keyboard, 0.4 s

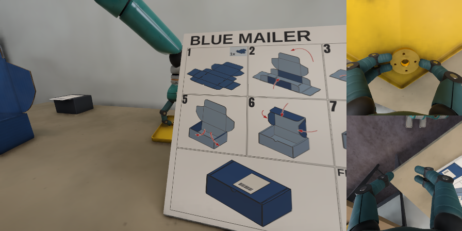R 404 40 -125, -10 99 9, -70 -13 70, 44, tips 0 -31 145, 12 30 147, -12 30 146. L 17 194 511, -2 100 0, -86 -2 -51, 51, tips 0 37 134, 12 -30 131, -12 -31 131. Base. Head 46 18. Camera 982, 0 31 95, 100 0 0

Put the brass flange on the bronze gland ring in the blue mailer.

L> a33 r41 s28 e4 x15
